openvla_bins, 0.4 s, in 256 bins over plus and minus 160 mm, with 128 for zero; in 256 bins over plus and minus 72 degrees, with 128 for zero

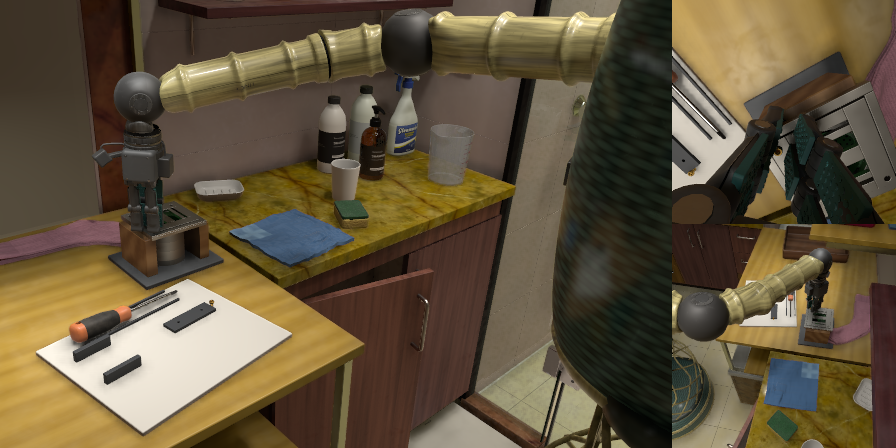R -351 -7 1167, -8 90 43, 1 -43 90, 14. Base. Camera 635, 6 -90 -43

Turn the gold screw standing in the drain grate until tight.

128 127 127 128 128 128 0 128 128 128
